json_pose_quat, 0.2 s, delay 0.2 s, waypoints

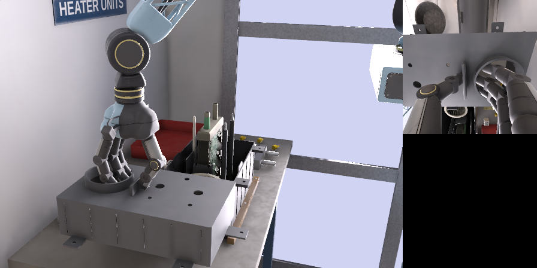R 663 472 234, -1 0 -100, 100 -7 -1, 21, tips 0 -24 176, 30 32 178, 0 20 178, -30 34 178. Base. Camera 276 1221 651, 28 -89 -35, -95 -30 2
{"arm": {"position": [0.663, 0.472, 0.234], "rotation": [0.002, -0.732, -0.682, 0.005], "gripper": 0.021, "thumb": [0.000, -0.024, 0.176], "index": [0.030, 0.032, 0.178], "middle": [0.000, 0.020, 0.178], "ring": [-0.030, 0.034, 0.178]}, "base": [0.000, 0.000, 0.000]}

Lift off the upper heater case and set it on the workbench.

{"arm": {"position": [0.662, 0.470, 0.141], "rotation": [0.001, -0.715, -0.699, 0.004], "gripper": 0.007, "thumb": [0.000, 0.009, 0.160], "index": [0.030, 0.015, 0.173], "middle": [0.000, 0.001, 0.170], "ring": [-0.030, 0.015, 0.173]}, "base": [0.001, 0.000, 0.000]}
